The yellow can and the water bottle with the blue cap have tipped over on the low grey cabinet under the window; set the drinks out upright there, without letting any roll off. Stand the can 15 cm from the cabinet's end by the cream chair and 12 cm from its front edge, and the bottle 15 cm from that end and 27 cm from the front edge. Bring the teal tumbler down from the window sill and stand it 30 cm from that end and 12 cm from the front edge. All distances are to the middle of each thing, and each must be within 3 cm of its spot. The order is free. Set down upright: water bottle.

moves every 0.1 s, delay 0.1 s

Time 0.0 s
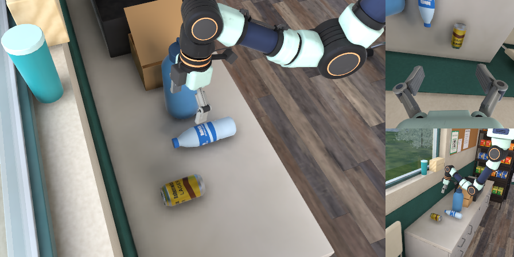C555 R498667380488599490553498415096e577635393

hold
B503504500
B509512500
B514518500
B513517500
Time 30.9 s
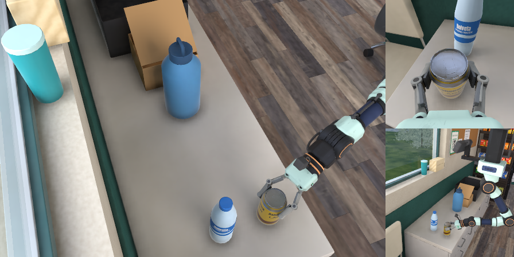C555 R553727345429541443437500578063e653682423

hold
R500501500501500500500
hold
hold
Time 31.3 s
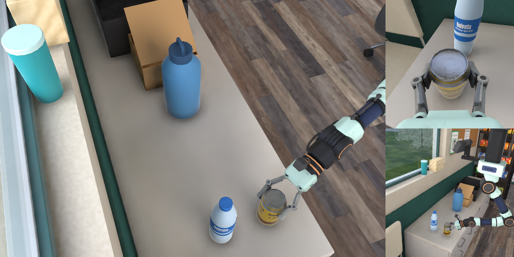C555 R553727345429541443437500578063e653682423

R500501500500500500533
hold
R500499500
R499497500
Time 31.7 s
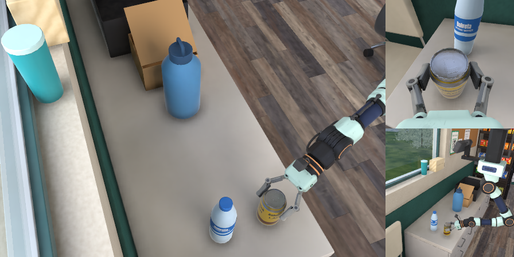C555 R553727345429541443437500578085e653682423

R497489499
R494479496
R488466494499501501500
R481456492498502503500
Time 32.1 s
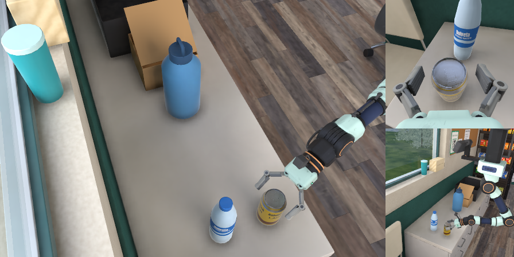C555 R551719344429541443438500578096e652683422

R474452493498503503500
R469453495498503503500
R464456498498502503500
R460461501499502502500
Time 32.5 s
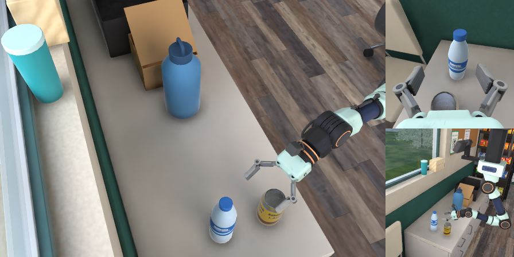C555 R538700342425536444440500580096e648690411

R456464506499502501500
R454467510500503500500
R453469513501503500500
R453470516501504499500
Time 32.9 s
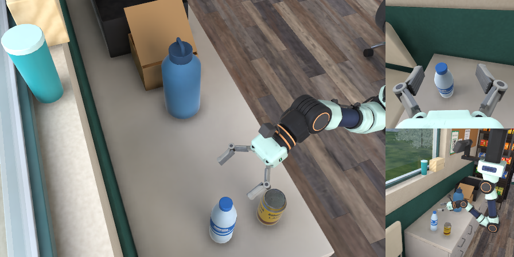C555 R520686345423535447443500582096e630699395

R455469519501504498500
R457469520502503497500
R460468521503502497500
R461465522503503497500
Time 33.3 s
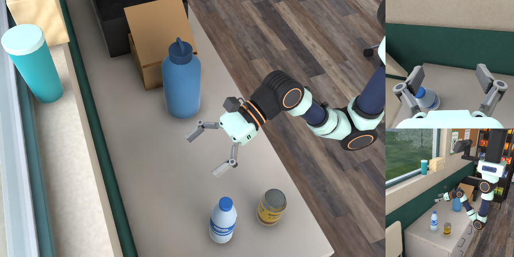C555 R501672353423539450446500584096e602702388

R463463523502504496500
R464462523502505496500
R466462523502506496500
R467461523503507496500
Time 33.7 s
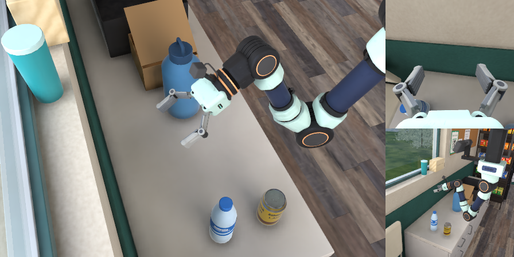C555 R486657363422545456451500587096e573695389

R466459523503507496500
R467459521502506496500
R468459521502506496500
R468459520503506496500
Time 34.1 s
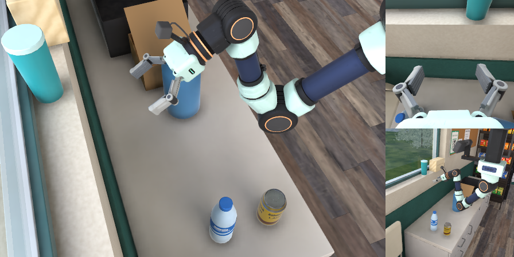C555 R472640372421551465459500591096e549680391

R467459518502505495500
R465459515502504495500
R464461511503503495500
R466466506503502495500
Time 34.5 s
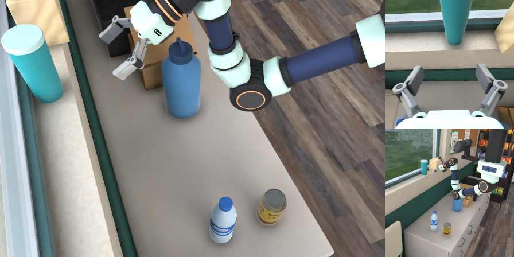C555 R458623379424558471464500593096e532659394

R471474501502501496500
R479484498
R490493497
R497498498
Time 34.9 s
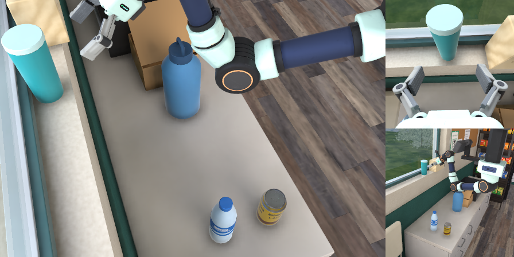C555 R449615379426562473465500594096e526647393

R499501499500500500500
hold
hold
R495501497500500501500
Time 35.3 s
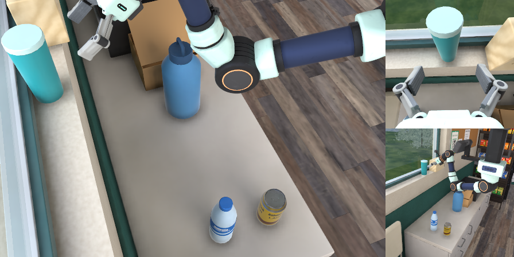C555 R449615379426562473465500594096e526647393

R488503494
R478505490500500502500
R471507487499500502500
R469508485499500503500
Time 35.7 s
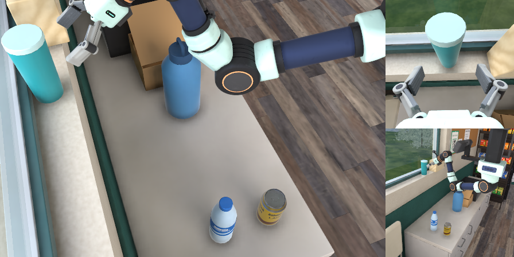C555 R440617375426561472465500594096e525646390

R470507485499500503500
R474506488499500503500
R478504490499500502460
R486503493499500502460
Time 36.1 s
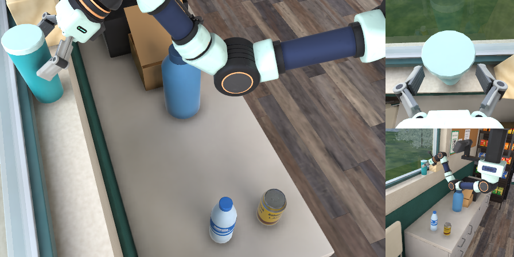C555 R429620370424558471464500593095e524643387

R491503496500501502460
R496502498500501501460
R498500499500500500460
R500500500500500500460
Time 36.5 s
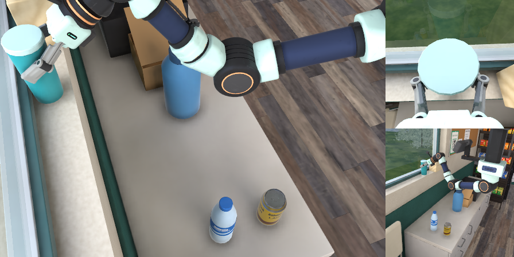C555 R427620368423557471465500594063e524642387

R500500501500500500490
R500500500500500500490
R500500500500500500490
hold
hold
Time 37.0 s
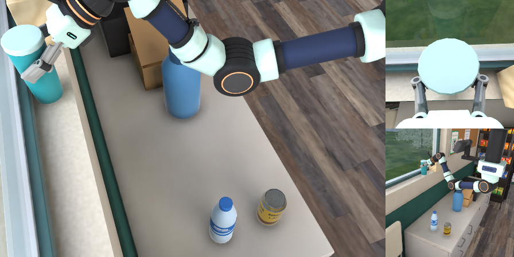C555 R427620368423557471465500594063e524642387

R505491503
R513484507500501500500
R528483514500502500500
R541490520500503500500
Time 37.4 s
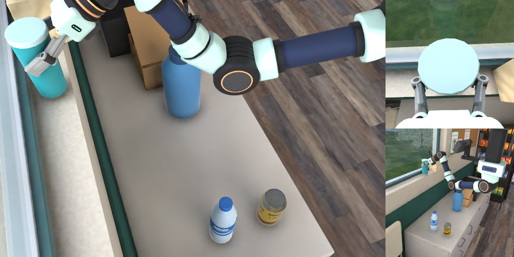C555 R432615371423557473466500594063e524643388

R548503523500503500500
R548515522500503499500
R547526519500502499500
R545532517500502499500
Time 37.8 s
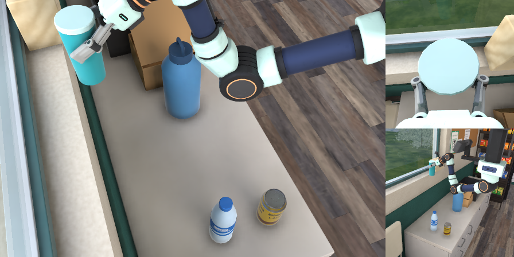C555 R453620380421556476471500596063e531657393

R542537514500502499500
R540540512500502499500
R538543510500503499500
R536545508500503499500
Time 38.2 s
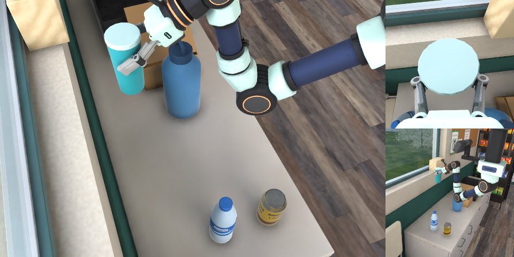C555 R470637386420557479474500597063e544675395

R534547506500504499500
R534548505500505499500
R534549504500505500500
R532547503500505500500
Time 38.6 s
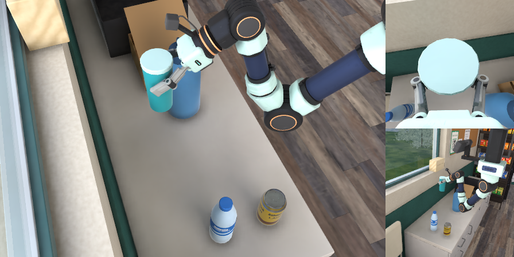C555 R484656388419557484481500598063e566691393

R532547502500505499500
R533549501500504499500
R533548500501504500500
R534548500501504500500
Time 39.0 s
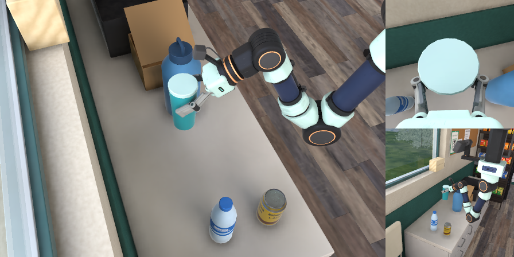C555 R497677389419557489487500599063e595701390

R535546498500504500500
R535544497
R536543496500502500500
R539543494500502499500
